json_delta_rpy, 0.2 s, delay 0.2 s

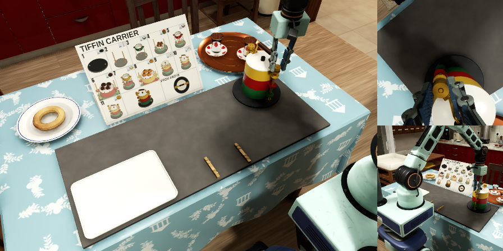R 523 -151 205, 1 0 -100, 36 93 0, 26. Base. Camera -47 483 829, 58 -29 -76, -47 -88 -2

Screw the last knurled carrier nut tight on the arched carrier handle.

{"arm": {"position": {"x": 0.4, "y": -0.4, "z": 0.0}, "rotation": {"roll": -0.1, "pitch": 0.1, "yaw": -0.8}, "grip": 0.30}}
